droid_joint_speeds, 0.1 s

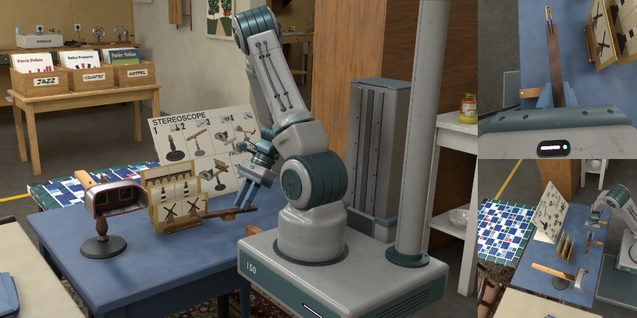R joints 93 36 -29 126 56 58 15, -7 -358 84, 53 -1 -85, -1 -100 1, 23. Torso joints 529. Base. Camera 763 740 644, -54 -78 -30, -82 57 0

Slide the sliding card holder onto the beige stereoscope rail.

[-0.31, -0.34, -0.03, -0.17, -0.16, 0.22, 0.55, 1.00, 0.001, 0.000, 0.000, 0.00]
